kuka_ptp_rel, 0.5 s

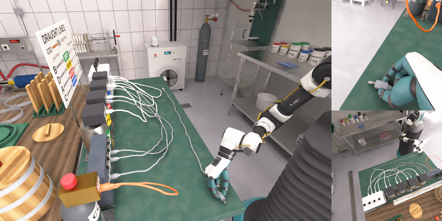R joints -10 23 119 28 -57 40, 431 -251 816, 17 50 -85, 95 -32 0, 4, tips 15 33 124, 17 59 125, 6 44 70, -10 40 62, -21 39 56. Torso joints 344. Base. Camera 807 -86 1444, -49 -67 -56, -80 59 -1

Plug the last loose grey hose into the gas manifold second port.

PTP_REL {A1 0.02, A2 1.20, A3 1.44, A4 0.28, A5 -1.01, A6 1.42}
GRIP(0.0)
SET_index({index_x 0.9, index_y -1.3, index_z -0.6})
SET_middle({middle_x 0.1, middle_y 0.1, middle_z -3.5})
SET_ring({ring_x 0.2, ring_y 0.8, ring_z -3.5})
SET_little({little_x -0.1, little_y 1.2, little_z -4.2})
